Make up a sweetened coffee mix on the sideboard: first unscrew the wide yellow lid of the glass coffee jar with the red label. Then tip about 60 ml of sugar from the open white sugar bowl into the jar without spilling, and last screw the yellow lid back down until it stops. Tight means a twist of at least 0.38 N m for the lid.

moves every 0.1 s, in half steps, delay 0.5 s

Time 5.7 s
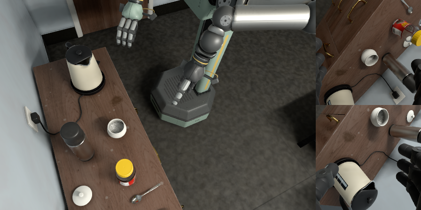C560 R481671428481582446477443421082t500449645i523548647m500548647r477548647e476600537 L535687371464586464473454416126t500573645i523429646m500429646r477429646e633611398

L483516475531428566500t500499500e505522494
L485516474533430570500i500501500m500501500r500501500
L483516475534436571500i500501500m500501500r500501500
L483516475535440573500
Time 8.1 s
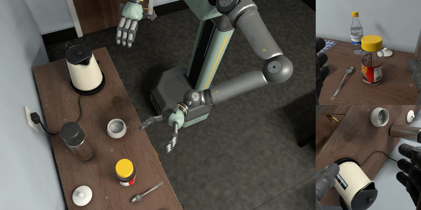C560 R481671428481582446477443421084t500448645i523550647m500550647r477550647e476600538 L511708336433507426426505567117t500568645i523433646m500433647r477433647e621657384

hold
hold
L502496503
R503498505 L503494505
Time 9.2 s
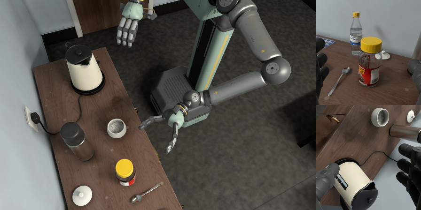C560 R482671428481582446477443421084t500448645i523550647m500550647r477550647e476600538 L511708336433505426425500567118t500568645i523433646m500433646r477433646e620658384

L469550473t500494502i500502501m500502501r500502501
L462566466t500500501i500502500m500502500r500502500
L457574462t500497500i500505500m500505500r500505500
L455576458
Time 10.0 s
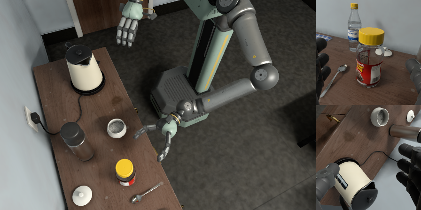C560 R482671428481582446477443421084t500448645i523550647m500550647r477550647e476600538 L503720330433505426426500567111t500564646i523436647m500436647r477436647e612669383

L457522452t500496500i500503500m500503500r500503500e443554530
L460512452t500496500i500505500m500505500r500505500e437546528
L463506457t500496500i500505500m500505500r500505500e434538528
L468502464t500496500i500505500m500505500r500505500e436528527
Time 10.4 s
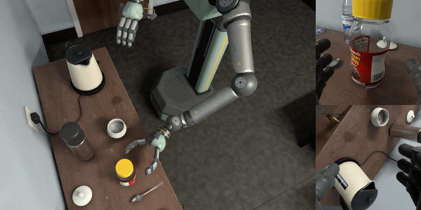C560 R482671428481582446477443421084t500448645i523550647m500550647r477550647e476600538 L492736320433505426426500567103t500562645i523441647m500441647r477441647e599684386

L476500473t500496500i500505500m500505500r500505500e443518522
L485496481i500505500m500505500r500505500e455510519
L490496490t500496500i500505500m500505500r500505500e466504514
Lt500496500i500505500m500505500r500505500e478504507
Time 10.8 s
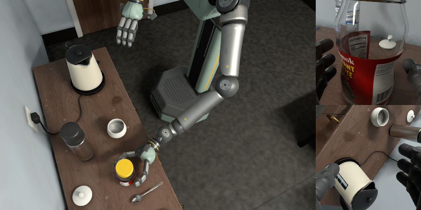C560 R482671428481582446477443421084t500448645i523550647m500550647r477550647e476600538 L482743309433505426426499567096t500559645i523445647m500445647r477445647e586695392

Lt500495500i500505500m500505500r500505500
Lt500495500i500505500m500505500r500505500
Lt500495500i500505500m500505500r500505500
Lt500495500i500505500m500505500r500505500
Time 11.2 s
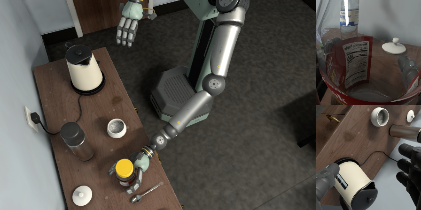C560 R481671428481582446477443421084t500448645i523550647m500550647r477550647e476600538 L476743302433505426426499567087t500555645i523451647m500451647r477451647e575700397

Lt500495500i500505500m500505500r500505500
Lt500496500i500505500m500505500r500505500
Lt500496500i500505500m500505500r500505500
Lt500495500i500505500m500505500r500505500
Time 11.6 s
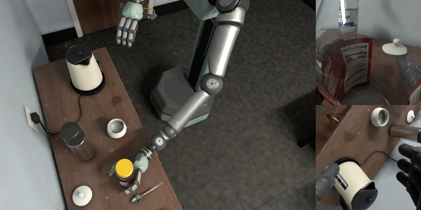C560 R482671428481582446477443421084t500448645i523550647m500550647r477550647e476600538 L475744301433505426426499567077t500551645i523456647m500456647r477456647e574700397

Lt500495500i500505500m500505500r500505500
Lt500495500i500505500m500505500r500505500
Lt500495500i500505500m500505500r500505500
Lt500495500i500505500m500505500r500505500
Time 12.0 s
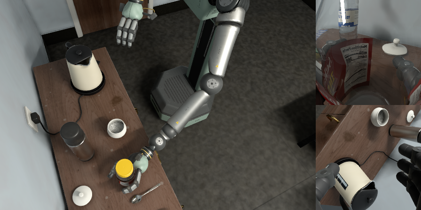C560 R482671428481582446477443421084t500448645i523550647m500550647r477550647e476600538 L475744301433505426426500567068t500546645i523461647m500461647r477461647e574700397

Lt500501500i500505500m500505500r500505500
Lt500502500i500505500m500505500r500499500
Lt500502500i500501500m500505500r500498500
Li500499500m500505500
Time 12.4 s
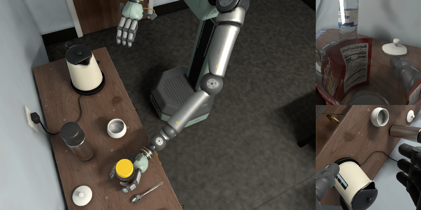C560 R482671428481582446477443421084t500448645i523550647m500550647r477550647e476600538 L475743301433505426426500567056t500541645i523467647m500467647r477467647e574700397

Lm500505500
Lm500505500
Lm500505500
Lm500505500
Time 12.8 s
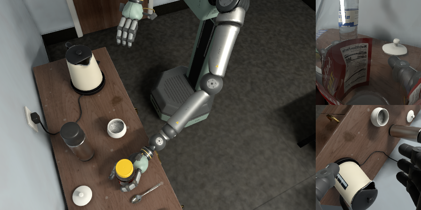C560 R482671428481582446477443421084t500448645i523550647m500550647r477550647e476600538 L475743301433505426426500567049t500540645i523473647m500473647r477472647e574700397

Lt500491499i500504499m500503499r500504499
Lt500481497i500509498m500506498r500509498
Lt500474494i500513497m500509496r500513497
Lt500480495m500509497
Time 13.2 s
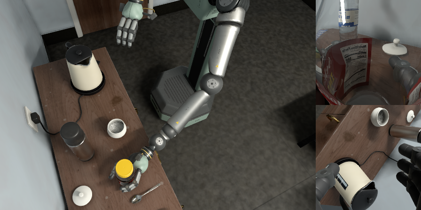C560 R482671428481582446477443421084t500448645i523550647m500550647r477550647e476600538 L475743301433505426426499567044t500540645i523472647m500478647r477469647e574700397

Lt500481495i500512498m500516496r500511498
Li500508499m500515496r500508499
hold
L501494504r500504500
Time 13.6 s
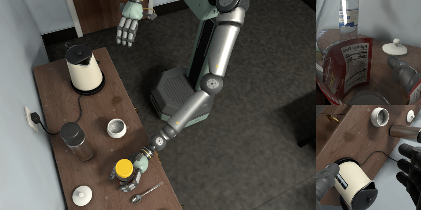C560 R482671428481582446477443421084t500448645i523550647m500550647r477550647e476600538 L475743301433505426426500567034t500534644i523475646m500482646r477473646e574700397

L501488504499500498500
L500476507
L501456512497502499500t500481495i500505499m500512497r500505499e529498492
L500440514496504501500e539498493
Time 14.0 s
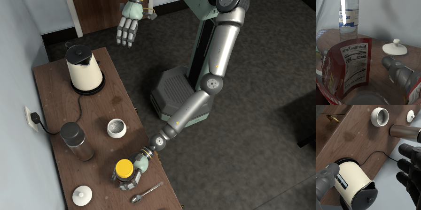C560 R482671428481582446477443421084t500448645i523550647m500550647r477550647e476600538 L475743301433505426426499567025t500529643i523484644m500486645r477481644e574700397

L500424517494504502500
L497418524493506500500
L496426537492508498500
L495442552490510500500
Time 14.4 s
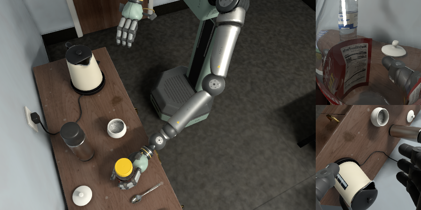C560 R481671428481582446477443421084t500448645i523550647m500550647r477550647e476600538 L475742301433505426426500567025t500529643i523484644m500486644r477481645e576699396

L491458572488512501500
L489468590486514500500e528492495
L488478600484514501500e522496500
L489482604482516502500e517504503
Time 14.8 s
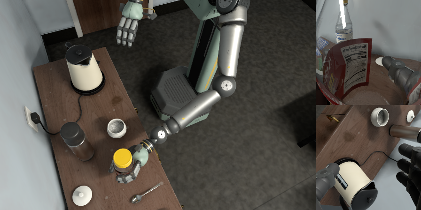C560 R482671428481582446477443421084t500448645i523550647m500550647r477550647e476600538 L475726306430501428428503570025t500529643i523484644m500486645r477481645e586697393

L489486607481516501500e513508505
L487486608483516500500e511508505
L487484608483516500500e506508505
L487486608481516501500e505510507
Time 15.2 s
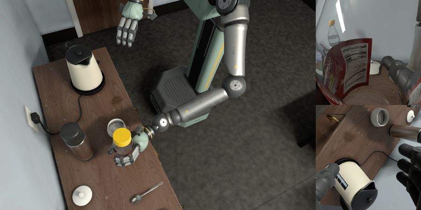C560 R482671428481582446477443421084t500448645i523550647m500550647r477550647e476600538 L473718322424494435435510575025t500529643i523484644m500486645r477481645e595694391

L489486607482516502500e500510507
L489486607484516501500
L487486606483516500500
R502500503 L486486607483518500500
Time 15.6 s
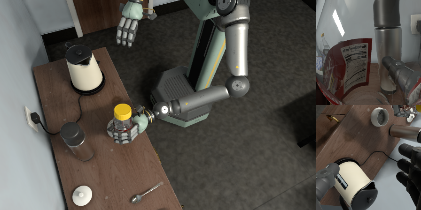C560 R482671428481582446477443421084t500448645i523550647m500550647r477550647e476600538 L470715343418487444443519580025t500529643i523484644m500486645r477481645e599694392

R502506503 L487486608483518500500
R501512504 L489484604484516501500e489510505
R501518504 L489488594486514500500e486508505
R501520504 L490488577486512500500e489508505
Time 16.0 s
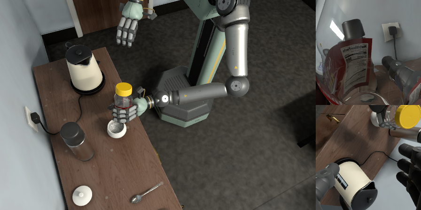C560 R482671428481582446477443421084t500448645i523550647m500550647r477550647e476600538 L468712369412478458453531583025t500529643i523484644m500486645r477481645e600696393

R501520504 L493492558490510500500e492506503
R501514504 L497492538494506499500
R501506504 L500492517m500512497r500506498
L500496507500502500500
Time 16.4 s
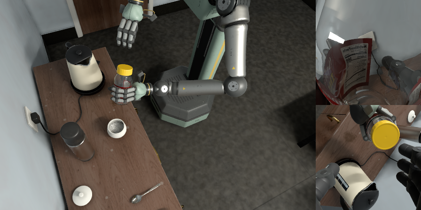C560 R482673428481582446477443421084t500448645i523550647m500550647r477550647e475601537 L465709392408473472463541583025t500529643i523484644m500486645r477481645e599699395

hold
R502498503
R502500503t500502500i500499500m500499500r500499500
R502504499t500505500
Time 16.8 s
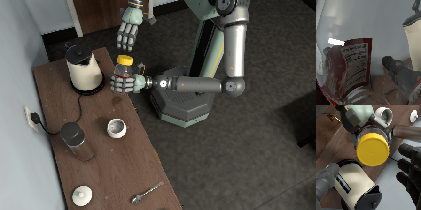C560 R481677428481582446477443421084t500448645i523550647m500550647r477550647e474603537 L463708403407471479467547582025t500529643i523484644m500486645r477481645e598701396

R498510494t500502500
R496520483498500501500t500501500
R493528476t500505500i500497500m500497500r500497500
R492530474t500501500
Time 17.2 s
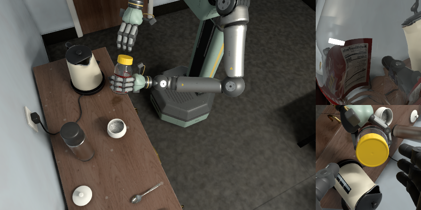C560 R481677428481582446477443421084t500448645i523550647m500550647r477550647e474603537 L463708403407471480468547582025t500529643i523484644m500486645r477482644e598701396

R493528476t500503500i500498500m500498500r500498500e504520473
R496522483t500510499i500494500m500494500r500494500e505512479
R499514491t500500499i500497500m500497500r500497500
R501506497t500501500i500495500m500495500r500495500 Lr500504500
